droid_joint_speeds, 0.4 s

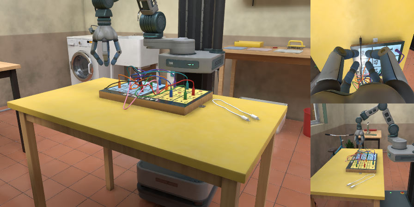R joints 77 -71 20 106 0 54 -129, 466 -205 158, -1 0 -100, -54 84 1, 33, tips 0 -26 157, 25 0 157, 0 26 158, -26 0 158. Torso joints 572. Base. Camera 1447 556 349, -84 -44 -31, -46 89 -1

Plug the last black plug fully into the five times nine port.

[0.00, 0.04, 0.27, 0.07, -0.01, -0.34, -0.15, 0.80, 0.000, 0.000, 0.000, 0.000, 0.000, 0.000, 0.000, 0.000, 0.000, 0.000, 0.000, 0.000, 0.000, 0.000, 0.000, 0.000]
